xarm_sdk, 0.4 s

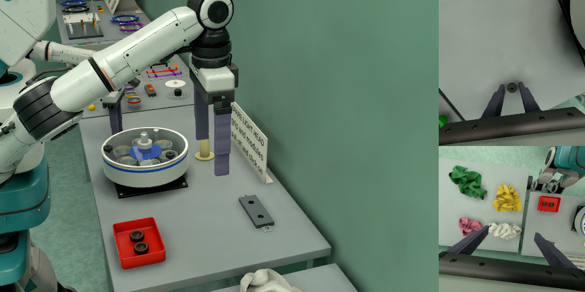R 462 -423 404, 0 0 -100, 0 100 0, 128. L 354 488 18, 0 0 -100, -33 -94 0, 40. Camera 246 -1251 866, 24 85 -47, 96 -27 0
right.set_servo_cartesian([462.1, -423.0, 403.5, 180.0, 0.1, 179.9])
right.set_gripper_position(850)
left.set_servo_cartesian([353.9, 487.7, 17.8, -179.8, 0.0, -19.5])
left.set_gripper_position(263)

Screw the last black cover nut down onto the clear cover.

right.set_servo_cartesian([462.0, -423.1, 403.5, 180.0, 0.1, 180.0])
left.set_servo_cartesian([353.6, 487.6, 15.0, -179.8, -0.1, -19.5])
left.set_gripper_position(117)
